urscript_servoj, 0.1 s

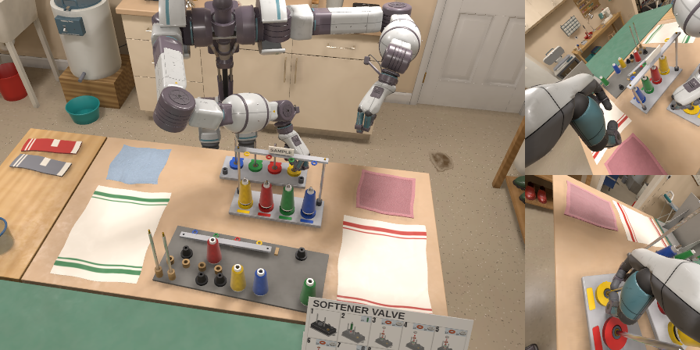R joints 98 1 -114 117 45 -73 94, 392 242 49, -8 -12 -99, 82 56 -13, 0, tips 24 42 134, 28 67 135, 9 56 78. L joints 99 92 -78 116 105 -63 -17, 524 454 335, 0 0 -100, -77 64 0, 15, tips 24 -33 134, 26 -82 136, 8 -55 93. Torso joints 550. Base. Camera 1786 -71 1372, -71 9 -69, 12 99 1
servoj([1.7186, 0.0250, -1.9928, 2.0503, 0.7804, -1.2665, 1.6368]) # right
rq_move(255) # right
set_thumb([0.024, 0.042, 0.134]) # right
set_index([0.028, 0.067, 0.135]) # right
set_middle([0.009, 0.056, 0.078]) # right
servoj([1.7250, 1.6106, -1.3623, 2.0286, 1.8273, -1.0999, -0.3016]) # left
rq_move(224) # left
set_thumb([0.024, -0.033, 0.134]) # left
set_index([0.026, -0.082, 0.136]) # left
set_middle([0.008, -0.055, 0.093]) # left
set_torso([0.550])
set_base([0.000, 0.000, 0.0000])

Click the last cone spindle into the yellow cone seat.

servoj([1.7207, 0.0261, -1.9894, 2.0515, 0.7865, -1.2669, 1.6339]) # right
rq_move(254) # right
set_thumb([0.024, 0.041, 0.134]) # right
set_index([0.028, 0.068, 0.135]) # right
set_thumb([0.024, -0.033, 0.133]) # left
set_index([0.025, -0.082, 0.135]) # left
set_base([0.000, 0.000, 0.0001])
